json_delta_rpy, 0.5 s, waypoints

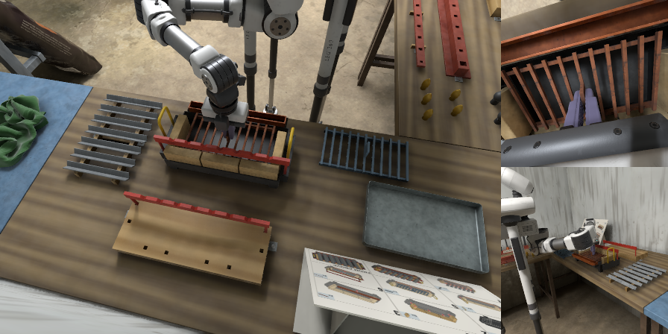R 608 -1 83, 0 0 -100, -19 98 0, 6. Base. Camera 1013 267 770, -42 -22 -88, -41 91 -3

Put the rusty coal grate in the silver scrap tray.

{"arm": {"position": {"x": -1.0, "y": 15.1, "z": 105.4}, "rotation": {"roll": -0.2, "pitch": -0.2, "yaw": -0.1}, "grip": 0.00}}
